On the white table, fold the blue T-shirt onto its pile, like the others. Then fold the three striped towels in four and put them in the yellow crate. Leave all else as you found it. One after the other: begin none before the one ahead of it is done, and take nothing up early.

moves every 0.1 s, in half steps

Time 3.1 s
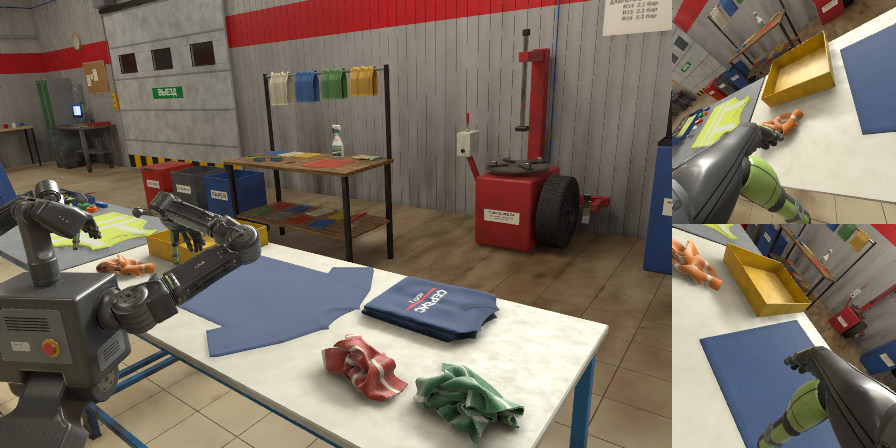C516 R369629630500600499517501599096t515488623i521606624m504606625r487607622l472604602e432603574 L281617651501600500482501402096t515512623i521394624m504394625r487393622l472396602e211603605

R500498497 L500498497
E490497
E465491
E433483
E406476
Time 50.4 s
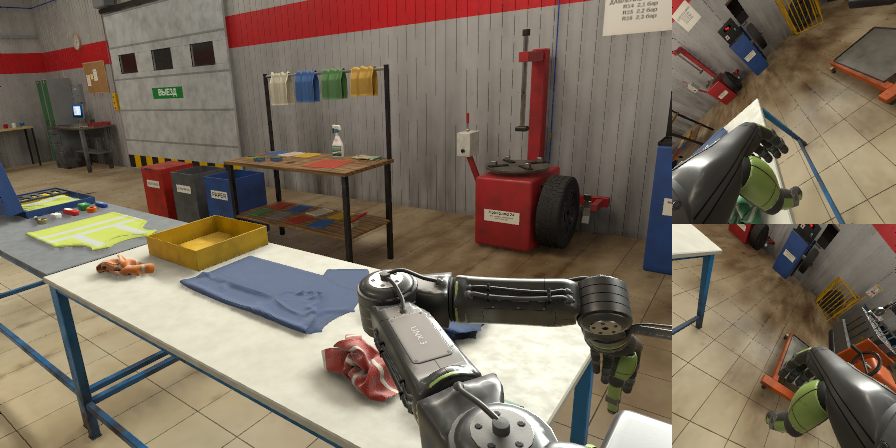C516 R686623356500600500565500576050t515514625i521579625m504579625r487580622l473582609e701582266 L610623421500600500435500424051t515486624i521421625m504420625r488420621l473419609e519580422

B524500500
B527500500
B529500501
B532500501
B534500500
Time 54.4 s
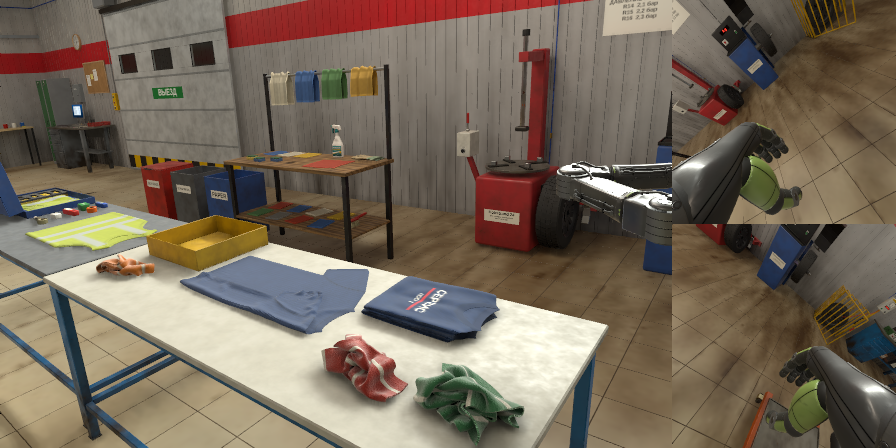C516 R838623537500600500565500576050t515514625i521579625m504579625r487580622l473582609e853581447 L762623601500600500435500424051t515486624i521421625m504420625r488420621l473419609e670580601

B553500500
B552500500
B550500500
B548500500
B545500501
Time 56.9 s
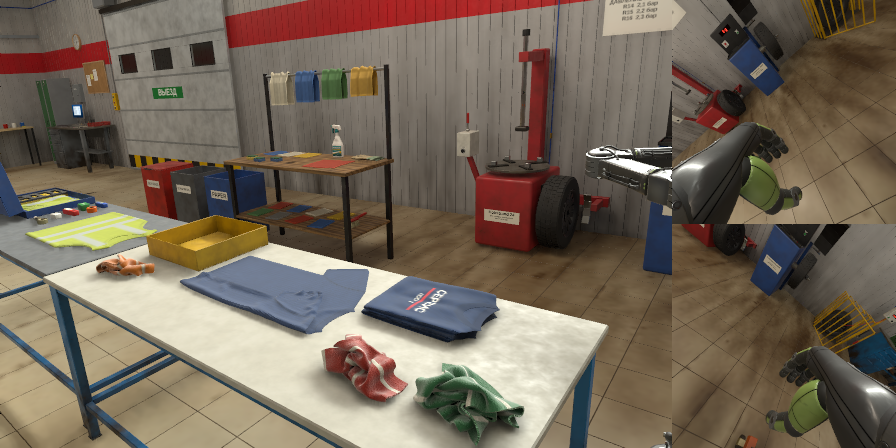C516 R885623597500600500563500577050t515514625i521579625m504579625r487580622l473582609e903581507 L808623660500600500437500423051t515486624i521421625m504420625r488420621l473419609e717580659

B511501525
B514501531
B518501537
B521500544
B523501550
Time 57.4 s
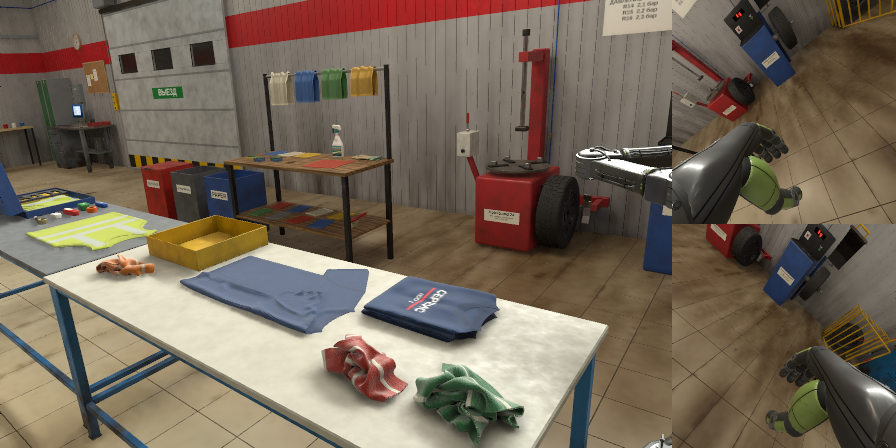C516 R882623618500600500553500585050t515514625i521579625m504579625r487580622l473582609e911582531 L798623671500600500447500415051t515486624i521421625m504420625r488420621l473419609e708580658

B525501555
B527502559
B529502565
B531502569
B534502573
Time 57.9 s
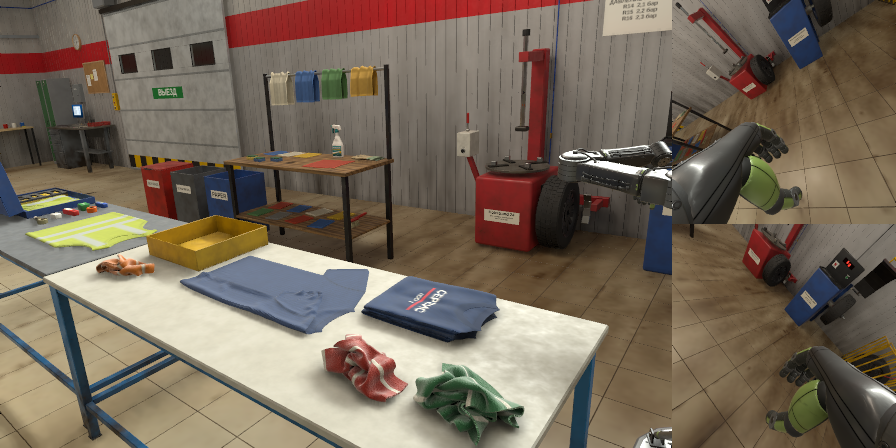C516 R870623654500600500532500595050t515514625i521579625m504579625r487580622l473582609e918582576 L775623685500600500468500405051t515486624i521421625m504420625r488420621l473419609e690580652

B535502575
B536503578
B537503581
B537503582
B538503584
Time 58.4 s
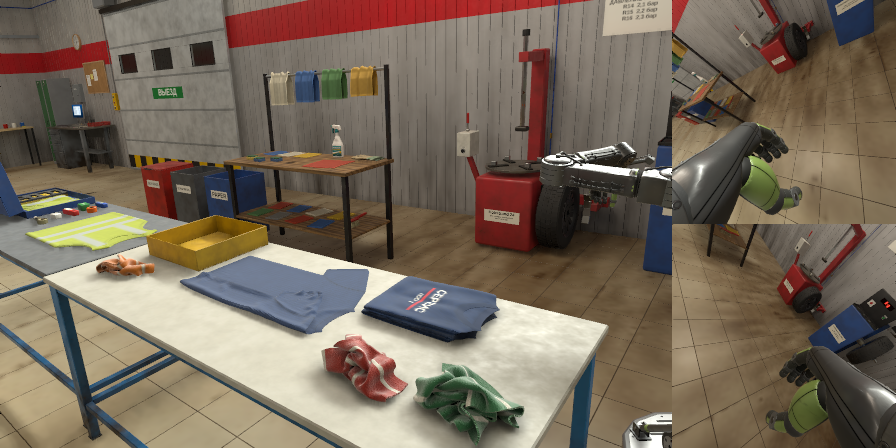C516 R842623694500600500502500600050t515514625i521579625m504579625r487580622l473582609e911581634 L742623696500600500498500400051t515486624i521421625m504420625r488420621l473419609e671580639

B538503583
B538503583
B538503582
B537503582
B536503580
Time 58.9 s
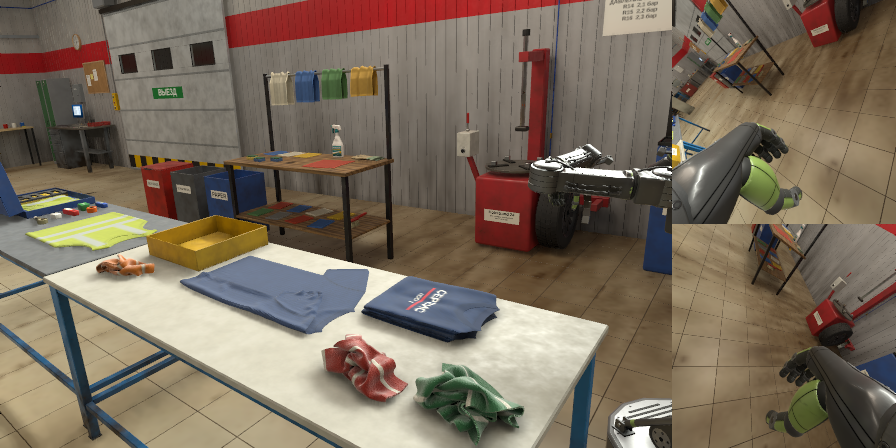C516 R801623726500600500470500595050t515514625i521579625m504579625r487580622l473582609e885581690 L705623696500600500530500405051t515486624i521421625m504420625r488420621l473419609e656580619

B535502577
B534502574
B532502571
B531502567
B529502563
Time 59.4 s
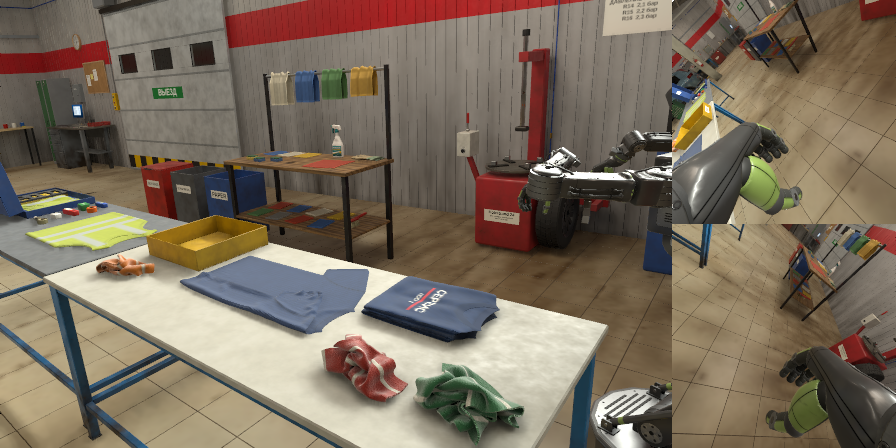C516 R758623741500600500445500583050t515514625i521579625m504579625r487580622l473582609e848581731 L674623686500600500555500417051t515486624i521421625m504420625r488420621l473419609e648580599

B526502558
B523501552
B521500546
B519500540
B516501535
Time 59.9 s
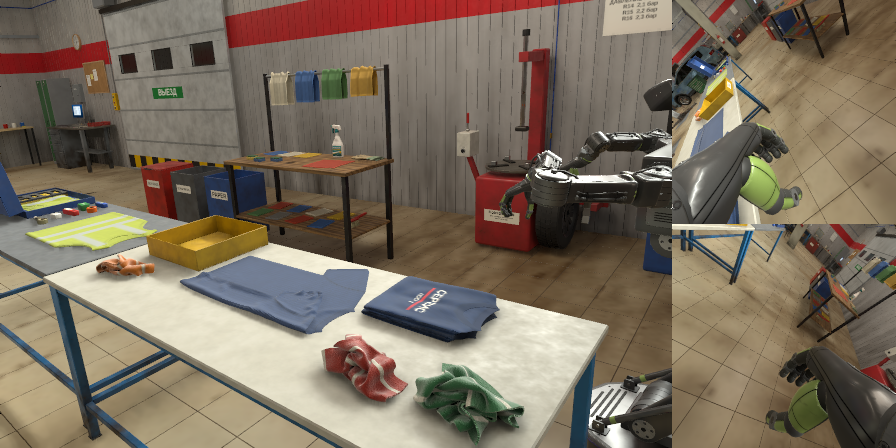C516 R726623744500600500430500571050t515514625i521579625m504579625r487580622l473582609e818581752 L655623674500600500570500429051t515486624i521421625m504420625r488420621l473419609e647580584

B513501529
B510500522
B507500515
B504500508
hold
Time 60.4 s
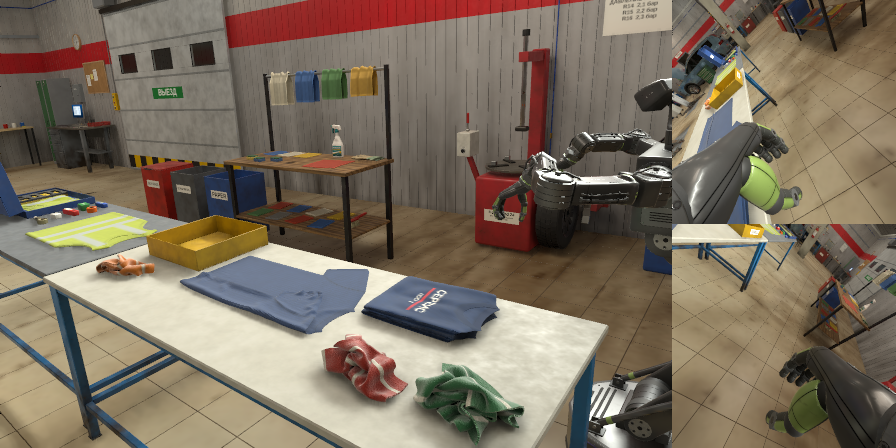C516 R714623744500600500425500566050t515514625i521579625m504579625r487580622l473582609e804581758 L648623669500600500575500434051t515486624i521421625m504420625r488420621l473419609e647580578

hold
hold
hold
hold
E505500
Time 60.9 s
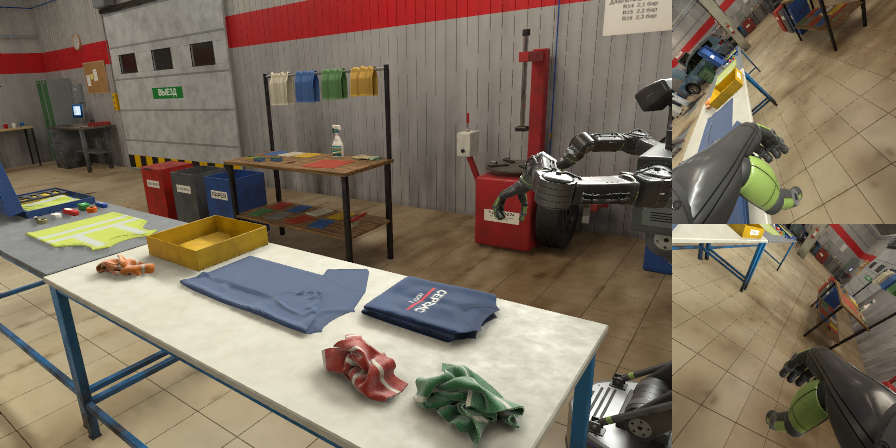C516 R714623744500600500425500566050t515514625i521579625m504579625r487580622l473582609e804581758 L648623669500600500575500434051t515486624i521421625m504420625r488420621l473419609e647580578

E523501
E550502
E581503
E610504
E634505
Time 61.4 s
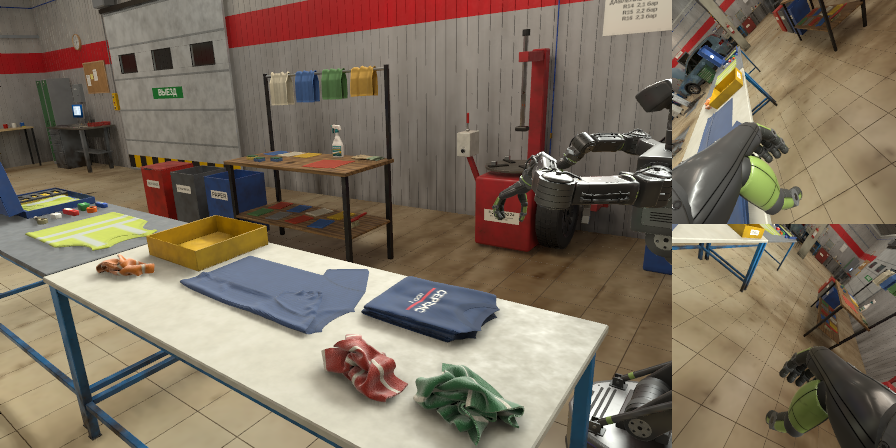C516 R714623744500600500425500566050t515514625i521579625m504579625r487580622l473582609e804581758 L648623669500600500575500434051t515486624i521421625m504420625r488420621l473419609e647580578

E650505
E657506
E655506
E644505
E624504
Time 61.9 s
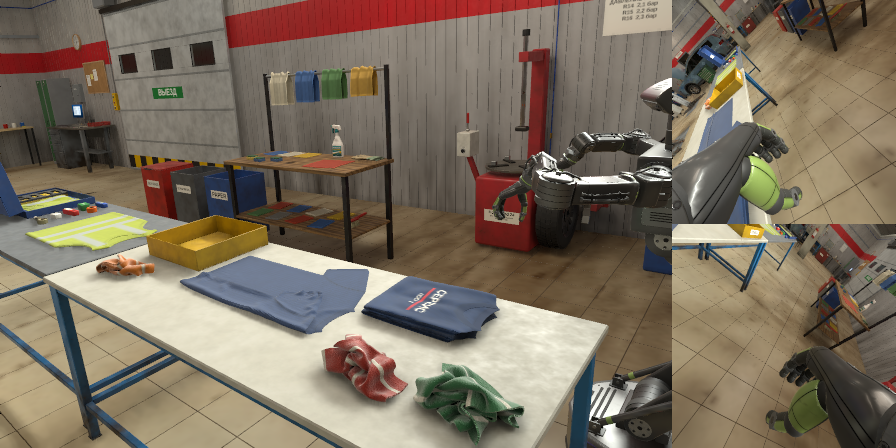C516 R714623744500600500425500566050t515514625i521579625m504579625r487580622l473582609e804581758 L648623669500600500575500434051t515486624i521421625m504420625r488420621l473419609e647580578

E597503
E564502
hold
hold
hold
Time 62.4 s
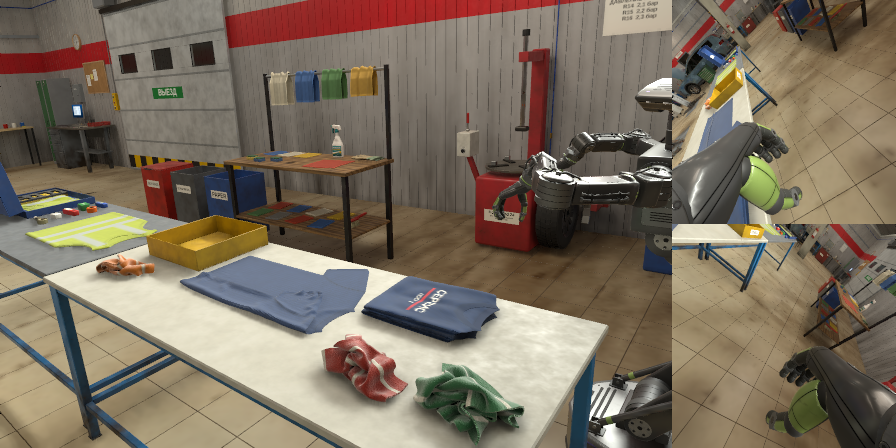C516 R714623744500600500425500566050t515514625i521579625m504579625r487580622l473582609e804581758 L648623669500600500575500434051t515486624i521421625m504420625r488420621l473419609e647580578

hold
hold
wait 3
B502498502
B505494505
B508491509
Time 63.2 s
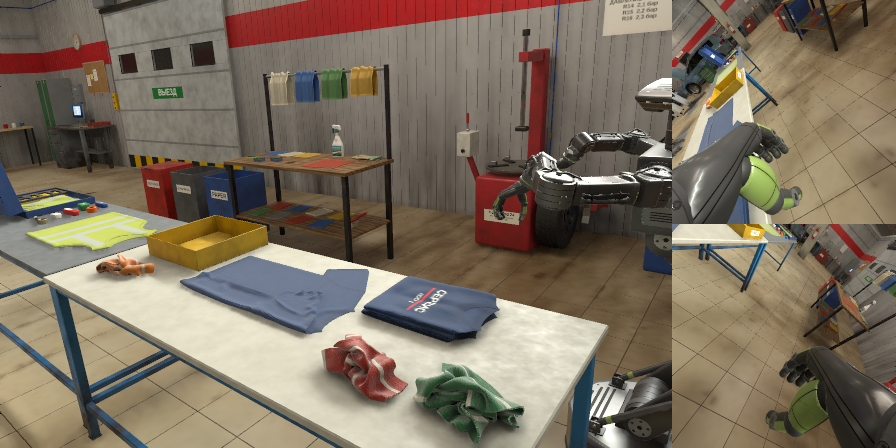C516 R713623745500600500424500565050t515514625i521579625m504579625r487580622l473582609e803581760 L648623669500600500576500435051t515486624i521421625m504420625r488420621l473419609e647580579

B511489511
B514486513
B516484516
B519481519
B521479521
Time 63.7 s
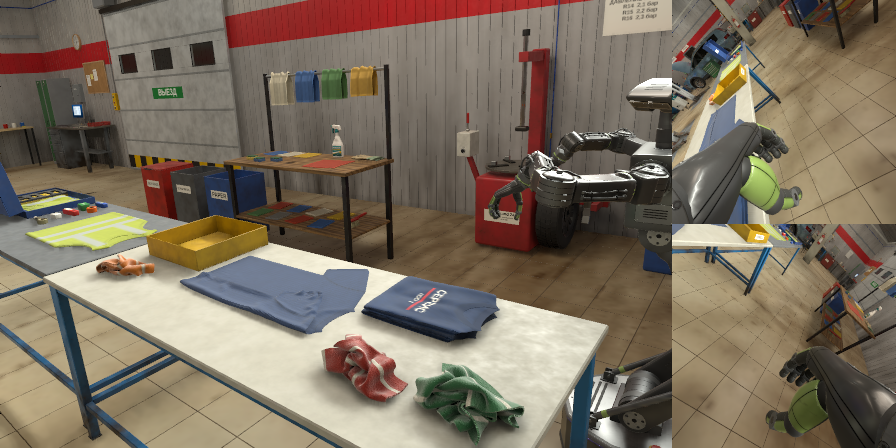C516 R706623753500600500421500561050t515514625i521579625m504579625r487580622l473582609e795582773 L645623674500600500579500439051t515486624i521421625m504420625r488420621l473419609e649580583

B524476524
B526474526
B529471528
B531469530
B533467533
